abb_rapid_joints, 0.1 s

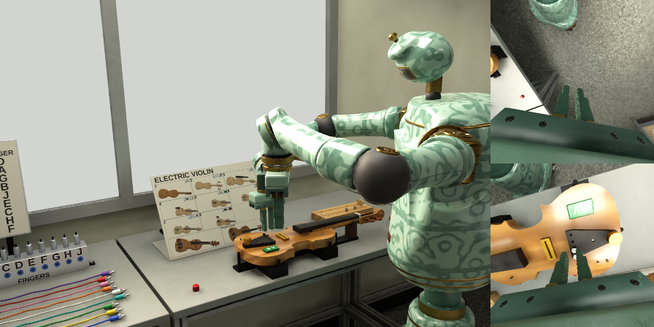R joints 90 30 -104 84 -117 86 -100, 518 -163 120, 0 1 -100, 77 63 0, 16. L joints 105 63 -87 114 140 -122 98, 420 300 314, -1 0 -100, -7 100 0, 13. Torso joints 370. Base. Camera 292 1284 684, 19 -95 -23, -98 -19 -3
T_ROB_R: MoveAbsJ [90.1,30.2,-104.3,84.1,-117.3,85.7,-99.5], vmax, fine, tool0;
T_ROB_R: g_MoveTo 15.7;
T_ROB_L: MoveAbsJ [104.5,62.7,-87.3,113.7,140.3,-121.7,97.7], vmax, fine, tool0;
T_ROB_L: g_MoveTo 13.0;
Set_torso [369.7];
Set_base [0.0,0.0,0.0];

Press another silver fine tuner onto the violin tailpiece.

T_ROB_R: MoveAbsJ [92.5,37.6,-104.8,92.0,-117.7,87.4,-96.8], vmax, fine, tool0;
T_ROB_L: MoveAbsJ [104.6,62.6,-87.3,113.8,140.3,-121.7,97.8], vmax, fine, tool0;
Set_base [-0.1,0.2,0.0];
